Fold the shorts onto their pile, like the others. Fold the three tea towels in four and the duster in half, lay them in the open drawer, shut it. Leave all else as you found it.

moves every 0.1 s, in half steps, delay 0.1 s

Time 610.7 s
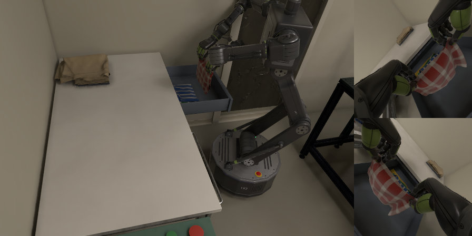C541 R557720656483598496418484445000t516545622i521560625m504561625r487556621l472557609e631642721 L568720615483598495599517496000t516455621i520441625m504440624r487444621l472443609e561659554

R524514504 L524516504e516542502
R530520504500502500500 L530520504e520548503
R531522507 L530522504502502500500e524548504
R531526507 L530526504e526550502
R529526506500502500500 L528526504e528550502
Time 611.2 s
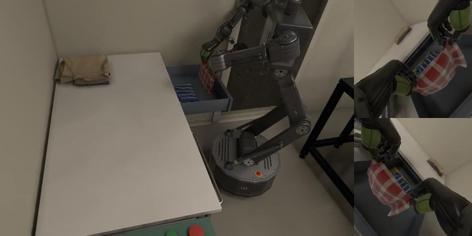C541 R564725658483599496418484446000t516545622i521560625m504561625r487556621l472557609e637645722 L575725617483598496598517494000t516455621i520441625m504440624r487444621l472443609e567672555

R530526504 L529528506500502500500e530548502
R532526505 L529528506e532548503
R529526506 L529528506e534546503
R527530506 L528530504e534544501
R518528503 L520528503e533538495
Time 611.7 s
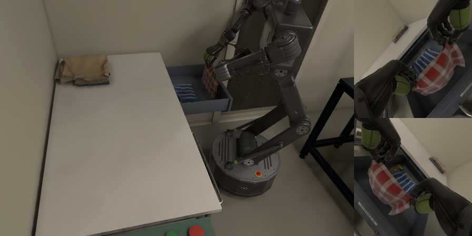C541 R571733660483599496417484446000t516545622i521560625m504561625r487556621l472557609e641648723 L582733619483599496598516493000t516455621i520441625m504440624r487444621l472443609e574683555

R498526498 L499526496e523530483
R477520491 L477522491
R468516487500500500500 L466516487
R463508489 L464508487
R463504489 L464506487
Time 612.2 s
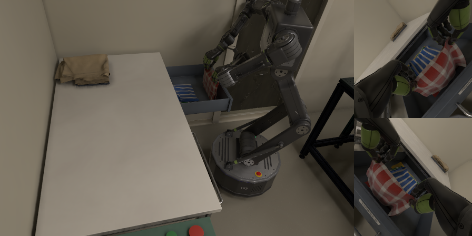C541 R569740659483599496417484446000t516545622i521560625m504561625r487556621l472557609e638653721 L580739619483599496598516493000t516455621i520441625m504440624r487444621l472443609e577688551

R463502489 L463504489
R463504489 L461502488
R461504488 L461502488
R462502486500500502500 L464504487500500502500
R464502487 L466504487e486486486
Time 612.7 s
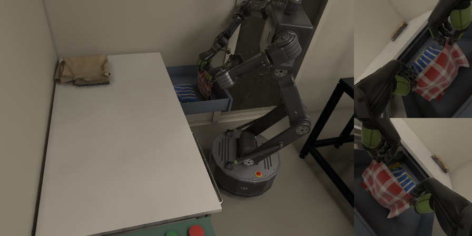C541 R558742656484599496417484446000t516545622i521560625m504561625r487556621l472557609e628655718 L569741616483599496598516493000t516455621i520441625m504440624r487444621l472443609e574686545

R463504489500500502500 L463504489e486484488
R465504489 L463506489500500502500
R473504490500500502500 L473504490
R481502491 L481502491
R491498495 L491500495
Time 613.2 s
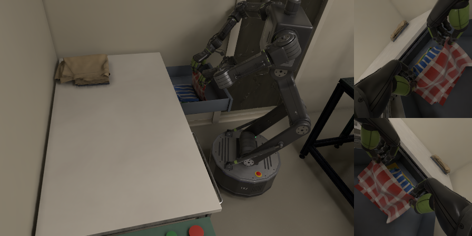C541 R548743653482598495417482446000t516545622i521560625m504561625r487556621l472557609e620658714 L559743613482598495598518493000t516455621i520441625m504440624r487444621l472443609e572683541

L498498498
hold
hold
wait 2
R500500500 L500498498
hold
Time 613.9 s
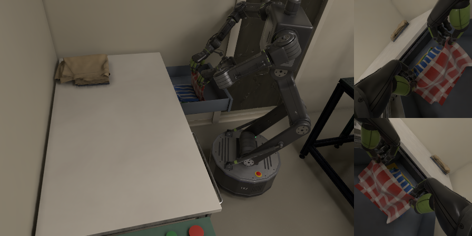C541 R547743653482598495417482446000t516545622i521560625m504561625r487556621l472557609e619658714 L558744613482598496598518493000t516455621i520441625m504440624r487444621l472443609e571683540

hold
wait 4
R495500495500500502500 L494502497500500502500
R487506494499500504500 L487508494499500504500
R479512491499502504500e484518486 L479514491499500504500
R473516488499502504500 L471516488499500504500
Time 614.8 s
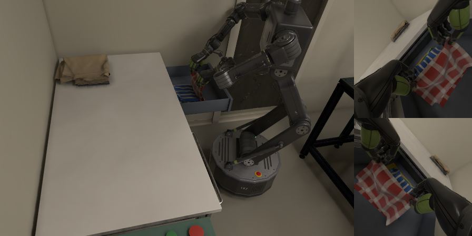C541 R545744653481598495418481447000t516545622i521560625m504561625r487556621l472557609e619660713 L556745612481598495598519493000t516455621i520441625m504440624r487444621l472443609e571683540

R470518485499500506500 L470518487499500506500
R471518488499500506500 L470520487499500506500
R471518490499500506500 L471520488499500506500
R471520490499500506500 L471520488e498496502
R473522488499500506500 L473522490499500504500
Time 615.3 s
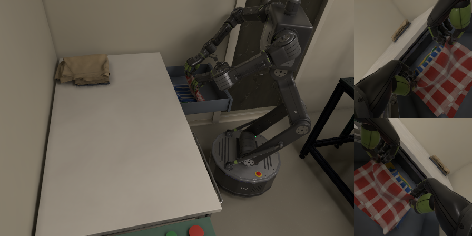C541 R537750650476597494418477447000t516545622i521560625m504561625r487556621l472557609e614667708 L547750610476597494597523493000t516455621i520441625m504440624r487444621l472443609e572683538

R471522490 L471520490499500506500
R473522490499500504500 L473522490
R473522490499500506500 L473524490499500504500
R475524490 L475524490499500504500
R475524490499500504500 L475524490499500504500
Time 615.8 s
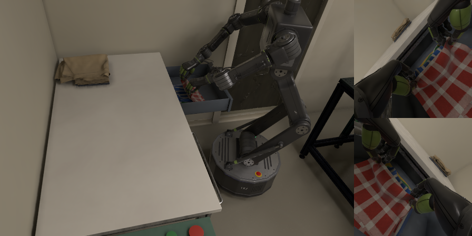C541 R529757648472596493420473447000t516545622i521560625m504561625r487556621l472557609e611675701 L539757607473596493596527493000t516455621i520441625m504440624r487444621l472443609e572684539

R473524490 L475526490499500504500
R477524491499502504500 L477524491
R481520491 L481518491500500502500
R489514494502500502500 L489514494
R494504497 L496506497
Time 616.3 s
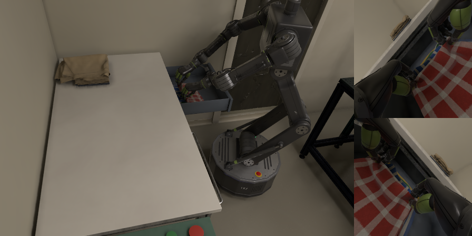C541 R522764645470595492420470448000t516545622i521560625m504561625r487556621l472557609e609682693 L532764605470595492595529493000t516455621i520441625m504440624r487444621l472443609e574686540

R500500498
L501498496
hold
hold
L500498498
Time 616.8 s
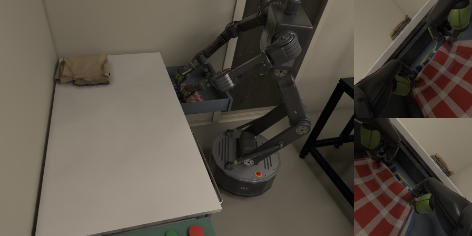C541 R521765645469595493420470448000t516545622i521560625m504561625r487556621l472557609e608683691 L531765605470595492595529493000t516455621i520441625m504440624r487444621l472443609e574686541

hold
R500496498
R498496498t501512495i500490497l500501500 L500496498t501489496i500510497m500504499l500499500
R496496497t500503499i500494499m500496499r500502501l500503500 L498494498t500498499i500506498m500502500r500498500l500497500
R498496498t499489502i500502500m500502500r500508501l500507500 Lt499511502i501497500m500497501r500492500l500492500
R498494498t499485503i500505500m500504500r500509500l500507500 L498496498t498515503i500495500m500495501r500491500l500492500
R498494498500500498500t499480502i500510500m499509500r500510500l500508500 L498496498t499521503i501489501m500491501r500489500l500490500e493494503
